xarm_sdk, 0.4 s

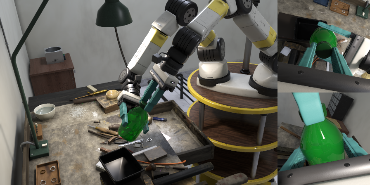R 761 -253 232, 82 51 -26, 56 -62 55, 77. L 718 -229 302, 33 -44 -83, -68 -72 11, 37. Camera 1494 165 818, -78 -42 -47, -45 89 -5
right.set_servo_cartesian([761.5, -252.8, 231.5, 114.9, -52.4, 101.8])
right.set_gripper_position(598)
left.set_servo_cartesian([717.8, -228.7, 301.5, 172.4, -33.1, -39.3])
left.set_gripper_position(283)

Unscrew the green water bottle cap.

right.set_servo_cartesian([765.2, -255.6, 230.5, 114.8, -51.5, 101.9])
right.set_gripper_position(553)
left.set_servo_cartesian([709.5, -217.2, 322.8, 172.5, -33.0, -39.5])
left.set_gripper_position(208)
